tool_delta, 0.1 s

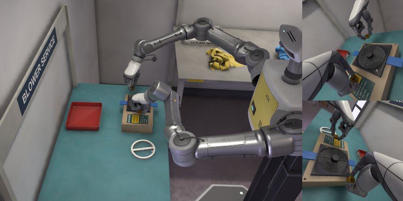R -40 1053 1327, 0 100 0, -53 0 -85, 10, tips 16 33 134, 17 68 135, 7 49 67, -11 47 60. L 9 1053 1129, 0 100 0, 83 0 -55, 10, tips 16 -32 134, 17 -68 135, 7 -48 68, -11 -46 60. Base. Camera 1162, 4 65 76, 100 -6 0

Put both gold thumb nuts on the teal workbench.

R490465501500500485490t501515496i502486496m500499501r500500500 L448497499500500513490t501484496i503516495m500500501r500500500 B500500500
